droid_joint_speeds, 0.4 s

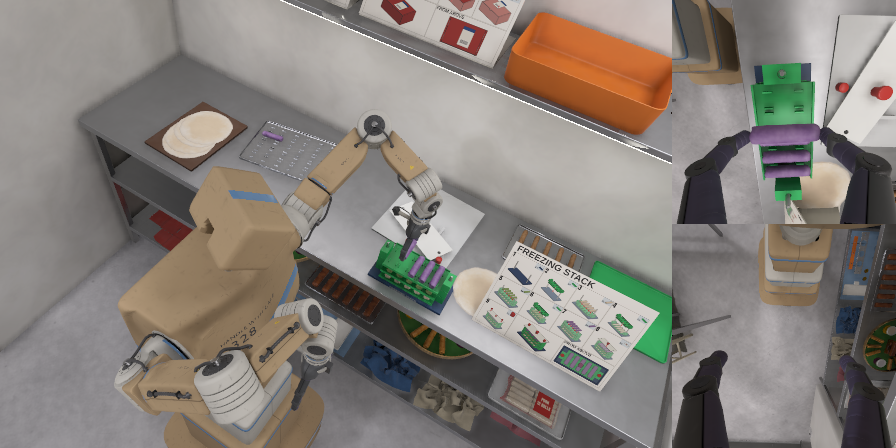R joints 136 -1 -103 107 -62 39 113, 283 -34 242, 0 0 -100, 0 100 0, 126, tips 0 -74 146, 0 74 147. L joints -11 123 0 111 -64 25 30, 286 515 166, 0 0 -100, 0 100 0, 77, tips 0 48 146, 0 -46 147. Torso joints 531. Base. Camera 481 -449 1414, -27 57 -78, 84 53 9

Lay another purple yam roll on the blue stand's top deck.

[0.00, 0.00, 0.00, 0.01, 0.00, 0.00, 0.01, 0.00, 0.000, 0.000, 0.000, 0.000, 0.000, 0.000, -0.21, -0.08, 0.03, -0.01, 0.12, -0.16, 0.03, 0.51, 0.000, 0.000, 0.000, 0.000, 0.000, 0.000, 0.000, 0.000, 0.000, 0.000]
